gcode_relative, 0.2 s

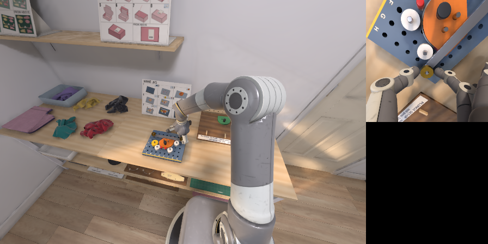R 509 290 64, 4 2 -100, 79 61 4, 32, tips 0 -29 176, 30 122 159, 0 27 178, -30 115 165. Base. Camera 18 174 758, 67 15 -72, 21 -98 0

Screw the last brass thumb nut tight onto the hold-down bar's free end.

G91 G1 X0.0 Y0.4 Z0.7 A0.0 B0.0 C1.1 S32.4
M100 (index) 0.0 2.1 -2.3
M100 (ring) 0.0 1.5 -1.1
